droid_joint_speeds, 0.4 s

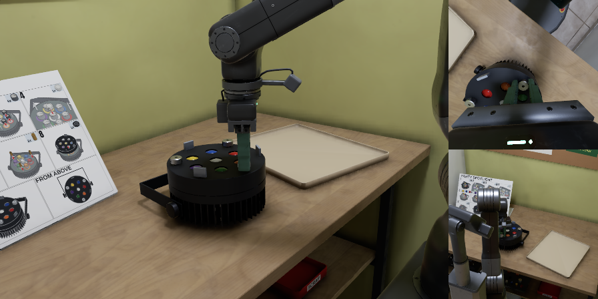R joints -26 18 100 0 62 168, 429 109 121, 0 0 -100, -61 79 0, 22. Torso joints 401. Base. Camera -49 677 414, 64 -69 -34, -74 -67 -4

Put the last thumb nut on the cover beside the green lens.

[0.00, 0.00, 0.00, 0.00, 0.00, 0.00, 0.71, 0.000, 0.000, 0.000, 0.000]
